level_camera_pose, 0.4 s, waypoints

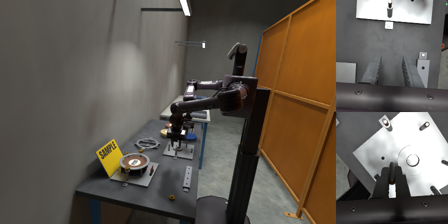R 155 490 1173, -11 97 -20, -71 6 70, 9. L 86 475 986, 8 92 37, 98 0 -22, 34. Base. Camera 624, 2 25 97, 100 -7 0
R539622543489597480429506570009 L521619497508592537598500478034 B500500500

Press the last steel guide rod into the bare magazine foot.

R542627537500600499445500583000 L522622477501600506598500478034
